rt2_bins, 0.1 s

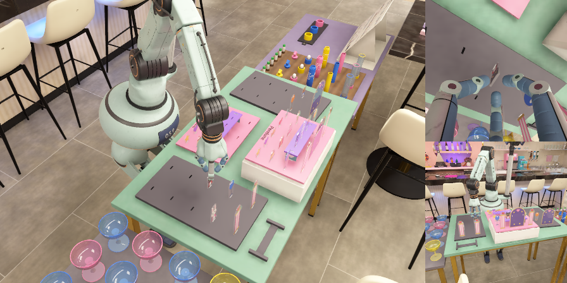R 371 -235 91, 0 0 -100, 100 -2 0, 24, tips 0 -20 146, 17 10 146, -17 10 146. Base. Camera 779 -955 1019, -35 63 -69, 87 50 1

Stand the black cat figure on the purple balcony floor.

0 128 128 123 128 128 128 226 128 128 128 128 128 128 128 128 128 128 128 128
